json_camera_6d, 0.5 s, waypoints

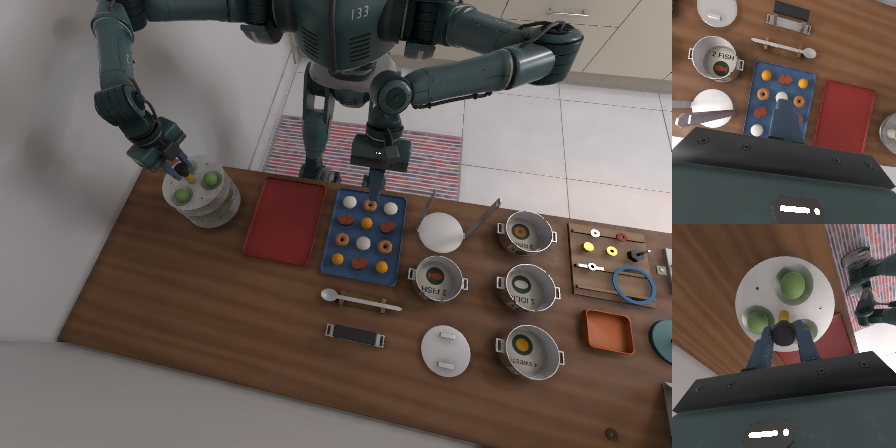R -381 -135 749, 7 40 92, 48 -82 32, 30. L 82 -64 655, -5 78 62, -97 -18 14, 0. Base. Camera 833, -6 -37 -93
{"right": {"position": [-0.381, -0.135, 0.749], "rotation": [-0.876, -0.416, 0.244, 0.478, -0.819, 0.319], "gripper": 0.030}, "left": {"position": [0.082, -0.064, 0.655], "rotation": [-0.216, 0.598, -0.772, -0.975, -0.176, 0.137], "gripper": 0.000}, "base": [0.000, 0.000, 0.000]}

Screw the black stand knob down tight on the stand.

{"right": {"position": [-0.381, -0.134, 0.749], "rotation": [-0.875, -0.417, 0.246, 0.479, -0.822, 0.310], "gripper": 0.048}, "left": {"position": [0.082, -0.062, 0.655], "rotation": [-0.217, 0.599, -0.771, -0.975, -0.176, 0.137], "gripper": 0.000}, "base": [0.000, 0.000, 0.000]}
